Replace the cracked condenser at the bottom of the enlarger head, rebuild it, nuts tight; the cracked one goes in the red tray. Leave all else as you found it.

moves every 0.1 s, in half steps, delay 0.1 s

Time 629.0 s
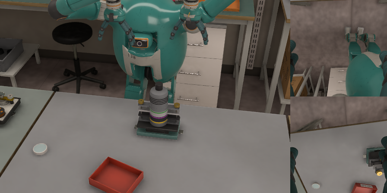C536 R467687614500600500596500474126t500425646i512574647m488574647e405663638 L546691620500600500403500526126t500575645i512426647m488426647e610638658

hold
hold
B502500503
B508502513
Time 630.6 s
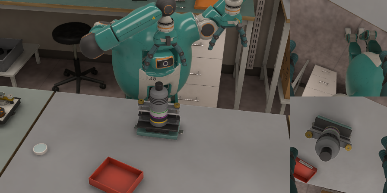C536 R520687562500600500597500523126t500425646i512574647m488574647e452663556 L587691605499600500403499476126t500575645i512426647m488426647e624638669

B513503520
hold
hold
hold
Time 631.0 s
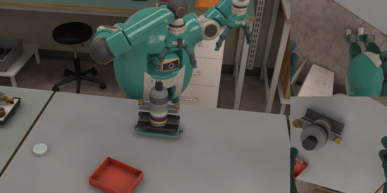C536 R527687558500600500596500528126t500425646i512574647m488574647e462663547 L592691605499600500404499471126t500575645i512426647m488426647e625638671

hold
hold
R481496499500494500500e477490503
R457490499500488500500t500504500i500496500m500496500e449478509
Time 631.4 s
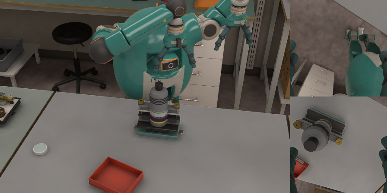C536 R527687559500600500596500528126t500425646i512574647m488574647e461663547 L591691605500600500404500471126t500575645i512426647m488426647e625638671

R428492500500482500500t500512500i500488500m500488500e417468517
R407498500500478500500e391468526
R397502498500476500500t500510499i500489499m500489499e378470537
R394502499502474501500t500507499i500490499m500490499e383476546
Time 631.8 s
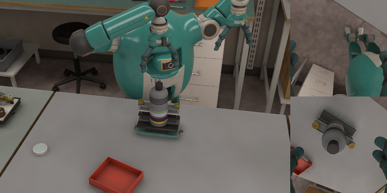C536 R509686558501600499591500542109t500436646i512562647m488562647e444657550 L591691605500600500404500471126t500575645i512426647m488426647e625637671

R394502499502474501500t500506500i500496500m500496500e392496546
R396502500499476502500t500506500i500495500m500495500
R396504500499476502500t500499501i500495501m500495501
R403508498501476503500t500513502i500483501m500483501
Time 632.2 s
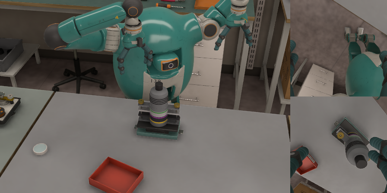C536 R486687558501600499581500558094t500444646i512555647m488555647e420656560 L591690605499600500404499471126t500575645i512426647m488426647e625638671

R426510499502482501500t500502500i500499500m500499500
R452512499502486501500t500510500i500494500m500494500
R477508499t500497498i500507499m500507499
R494502500499498502500t500497499
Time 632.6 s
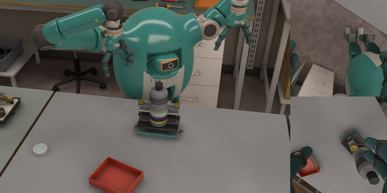C536 R472689558500600501573499569080t500450646i512547647m488547647e405661569 L591690605500600500404499471126t500575645i512426647m488426647e625638671

hold
hold
E498502
E481513
